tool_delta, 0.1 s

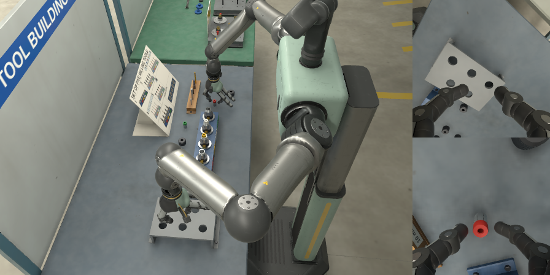R -17 1307 1402, 0 100 0, 94 0 -33, 32, tips 0 -26 145, 23 101 131, 0 24 147, -23 101 131. L -143 1031 557, -1 100 0, -90 -1 -44, 32, tips 0 26 145, 23 -103 129, 0 -24 146, -23 -102 129. Base. Camera 1346, -4 75 66, 100 5 0

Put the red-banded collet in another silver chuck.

R500500500500500500491t500505500i500502498m500495500r500502498 L500500500500500500501t500500500i500500500m500500500 B500500500
